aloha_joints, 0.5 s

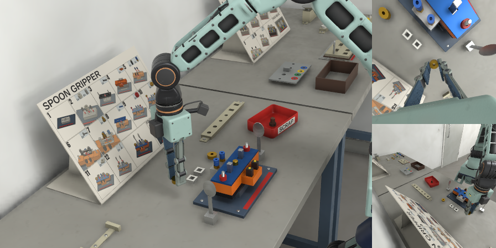R joints -8 37 10 91 -7 53 -30, 553 138 74, 0 0 -100, -77 64 0, 25. Torso joints 294. Base. Camera 122 1139 814, 32 -82 -48, -94 -32 -8
[-0.140, 0.640, 0.166, 1.587, -0.125, 0.924, -0.530, 0.18, 0.294, 0.000, 0.000, 0.000]

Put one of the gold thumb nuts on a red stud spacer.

[0.027, 0.447, 0.395, 1.744, -0.198, 0.987, -1.289, 0.12, 0.294, 0.000, 0.000, 0.000]
